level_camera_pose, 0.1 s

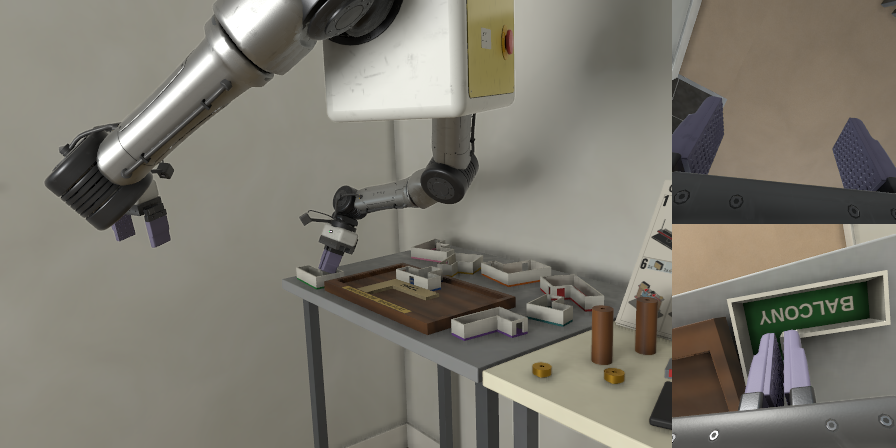R -47 422 1547, -41 89 -21, -46 -1 89, 6. L -374 229 1146, 7 99 14, 80 3 -60, 94. Base. Camera 462, -1 20 98, 100 6 0
R488605637459589479454499589006 L407557537507599514580503440094 B500500500

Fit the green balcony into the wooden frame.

R488605637460589479454500589000
